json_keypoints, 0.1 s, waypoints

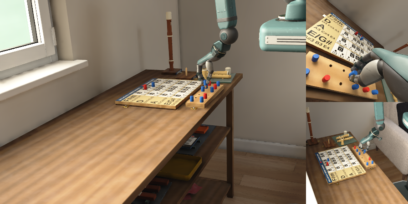R 446 -87 864, 0 0 -100, 97 -25 0, 7, tips 15 36 124, 24 59 125, 6 57 125. Base. Camera -202 1444 1318, 49 -81 -31, -86 -50 -7
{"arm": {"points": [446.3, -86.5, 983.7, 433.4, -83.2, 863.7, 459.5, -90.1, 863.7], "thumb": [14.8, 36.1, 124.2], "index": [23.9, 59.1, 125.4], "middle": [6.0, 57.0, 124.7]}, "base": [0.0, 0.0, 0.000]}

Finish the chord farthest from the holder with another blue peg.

{"arm": {"points": [532.9, -117.3, 993.7, 523.8, -114.8, 873.6, 543.1, -119.7, 873.7], "thumb": [16.1, 48.3, 120.2], "index": [22.2, 51.8, 123.0], "middle": [5.8, 53.1, 123.0]}, "base": [-0.2, 0.0, -0.001]}
